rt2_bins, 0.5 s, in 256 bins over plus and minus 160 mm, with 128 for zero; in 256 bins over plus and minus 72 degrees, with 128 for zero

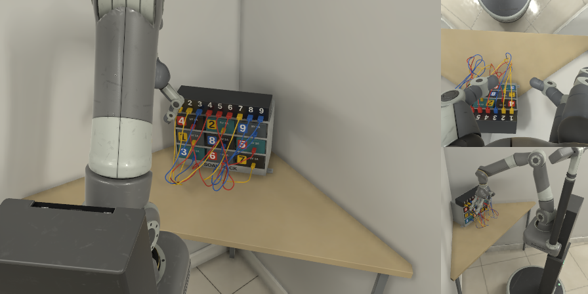R 544 68 342, -1 0 -100, 11 99 0, 60, tips 0 -43 167, 30 123 159, 0 41 169, -30 125 157. Base. Camera -419 -239 955, 80 10 -59, 12 -99 -1

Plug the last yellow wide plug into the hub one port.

1 128 128 128 128 128 128 154 128 128 128 128 128 128 128 128 128 128 128 128 128 128 128
